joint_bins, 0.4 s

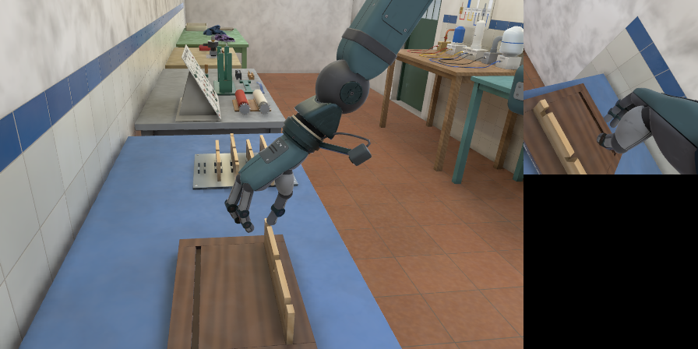R joints -81 56 93 -8 -15, 147 624 176, 16 1 -99, -6 100 0, 23, tips 15 28 124, 21 66 126, 4 66 125. Torso joints 839. Base. Camera -384 808 507, 86 -30 -41, -32 -95 2

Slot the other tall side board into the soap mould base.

128 128 128 128 128 61 128 128 128 128 128 128 128 128 128 128 208 126 116
